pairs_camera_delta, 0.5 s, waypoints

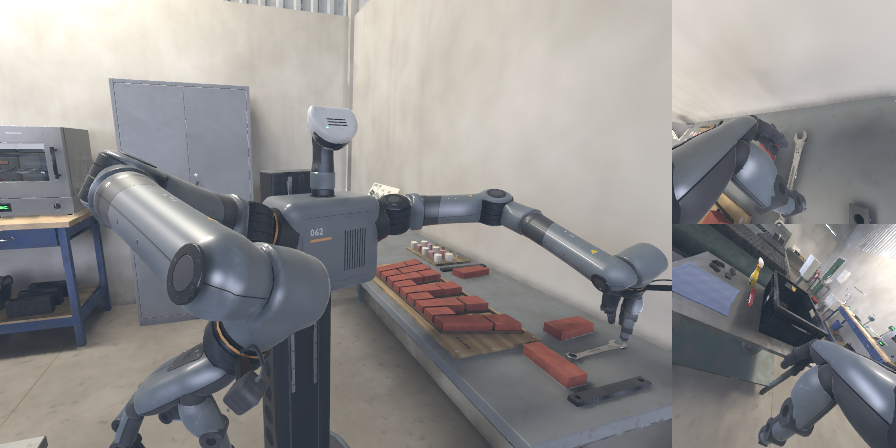R -161 245 353, -3 97 23, -100 -5 8, 83, tips 17 -3 124, 28 96 125, 6 97 125, -13 40 67. L 705 253 854, -1 98 22, -49 19 -85, 68, tips 17 -5 124, 27 -89 125, 6 -89 125, -13 -40 67. Base. Camera 530, 1 -98 -22

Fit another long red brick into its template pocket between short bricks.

R: position x=+0 y=+0 z=+0 rotation rx=+0.0 ry=+0.0 rz=+0.0 grip=+1 thumb thumb_x=+0 thumb_y=+0 thumb_z=+0 index index_x=+0 index_y=+0 index_z=+0 middle middle_x=+0 middle_y=+0 middle_z=+0 ring ring_x=+0 ring_y=+1 ring_z=+0 | L: position x=+0 y=+0 z=+0 rotation rx=-0.1 ry=+0.0 rz=+0.0 grip=+1 thumb thumb_x=+0 thumb_y=+0 thumb_z=+0 index index_x=+0 index_y=+0 index_z=+0 middle middle_x=+0 middle_y=+0 middle_z=+0 ring ring_x=+0 ring_y=+0 ring_z=+0 | base forward=+0 left=+0 turn_left=+17.3
